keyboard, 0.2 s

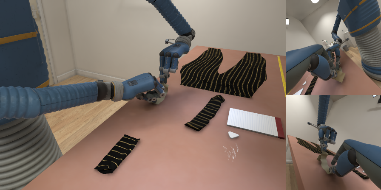R 67 484 913, 56 74 38, 75 -65 16, 0, tips 27 58 198, 30 92 201, 11 70 119, -18 64 107. L 111 429 1012, -21 91 -37, 45 43 78, 0, tips 26 -59 200, 31 -82 200, 11 -72 101, -19 -69 90. Camera 521, 0 46 89, 100 0 0

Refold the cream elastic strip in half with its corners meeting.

R> f1
